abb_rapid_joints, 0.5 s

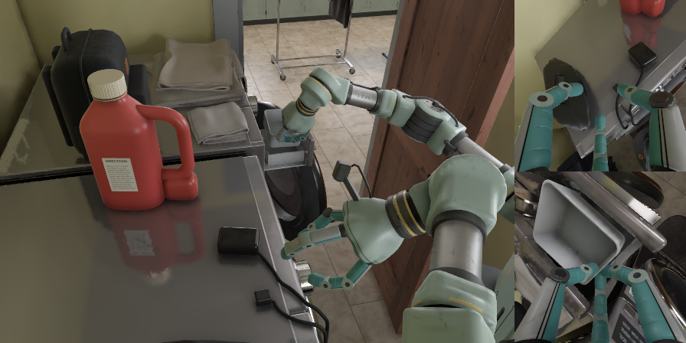R joints 103 24 -83 60 -144 108 39, 696 -238 1293, 47 -15 -87, -65 61 -45, 2, tips 0 -12 145, 6 6 144, -6 4 143. L joints 153 43 -99 125 -129 130 -40, 381 250 1476, 69 32 -64, 42 -91 0, 59, tips 0 37 147, 32 -19 147, -32 -19 146. Torso joints 504. Camera 220 620 1963, 43 -64 -63, -83 -55 0
T_ROB_R: MoveAbsJ [102.7,24.0,-82.8,59.5,-143.8,108.4,38.7], vmax, fine, tool0;
T_ROB_R: g_MoveTo 2.3;
T_ROB_R: Set_thumb [0.0,-11.7,145.0];
T_ROB_R: Set_index [6.1,6.1,143.5];
T_ROB_R: Set_middle [-6.0,4.1,143.3];
T_ROB_L: MoveAbsJ [153.1,42.8,-99.5,125.1,-128.9,129.8,-39.7], vmax, fine, tool0;
T_ROB_L: g_MoveTo 58.6;
T_ROB_L: Set_thumb [0.0,37.1,146.6];
T_ROB_L: Set_index [32.4,-18.7,146.6];
T_ROB_L: Set_middle [-32.5,-18.7,146.5];
Set_torso [503.6];

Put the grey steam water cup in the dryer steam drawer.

T_ROB_R: MoveAbsJ [100.8,25.0,-82.6,62.0,-144.4,107.3,40.8], vmax, fine, tool0;
T_ROB_R: g_MoveTo 0.0;
T_ROB_R: Set_thumb [0.0,-2.6,140.0];
T_ROB_R: Set_index [0.1,0.0,139.5];
T_ROB_R: Set_middle [-0.6,0.3,140.1];
T_ROB_L: MoveAbsJ [153.1,42.8,-99.5,125.2,-128.9,129.9,-39.7], vmax, fine, tool0;
T_ROB_L: Set_thumb [0.0,37.2,146.6];
T_ROB_L: Set_index [32.4,-18.8,146.5];
T_ROB_L: Set_middle [-32.6,-18.6,146.4];
